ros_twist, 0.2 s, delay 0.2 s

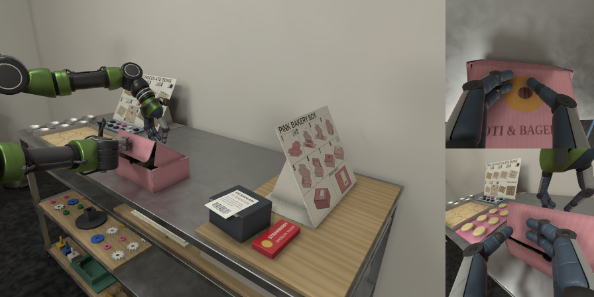R 520 72 139, 71 67 -22, 68 -73 -1, 21, tips 0 -20 146, 12 19 147, -12 17 146. L 672 63 123, 19 -6 -98, 17 -98 9, 21, tips 0 20 146, 12 -19 146, -12 -18 146. Base. Camera 190 -832 463, 62 70 -35, 76 -65 2

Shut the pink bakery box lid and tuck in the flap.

right_twist: {linear: {x: 0.001, y: -0.002, z: 0.001}, angular: {x: 0.00, y: -0.01, z: 0.00}}
right_gripper: {position: 0.023}
right_thumb: {thumb_x: 0.000, thumb_y: 0.000, thumb_z: 0.000}
right_index: {index_x: 0.000, index_y: 0.000, index_z: 0.000}
right_middle: {middle_x: 0.000, middle_y: 0.000, middle_z: 0.000}
left_twist: {linear: {x: 0.000, y: 0.000, z: 0.000}, angular: {x: 0.00, y: 0.00, z: 0.00}}
left_gripper: {position: 0.021}
left_thumb: {thumb_x: 0.000, thumb_y: 0.000, thumb_z: 0.000}
left_index: {index_x: 0.000, index_y: 0.000, index_z: 0.000}
left_middle: {middle_x: 0.000, middle_y: 0.000, middle_z: 0.000}
cmd_vel: {linear: {x: 0.000, y: 0.000}, angular: {z: 0.00}}
